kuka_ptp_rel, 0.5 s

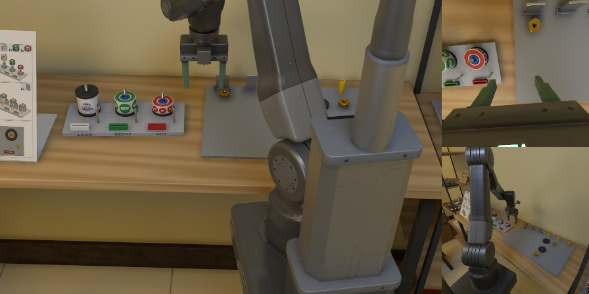R joints -26 35 92 0 52 32, 507 143 122, 0 1 -100, -11 -99 -1, 74. Torso joints 442. Base. Camera -807 298 975, 77 -12 -62, -14 -99 1

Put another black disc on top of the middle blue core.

PTP_REL {A1 15.26, A2 -4.93, A3 8.74, A4 0.10, A5 -3.78, A6 -15.33}
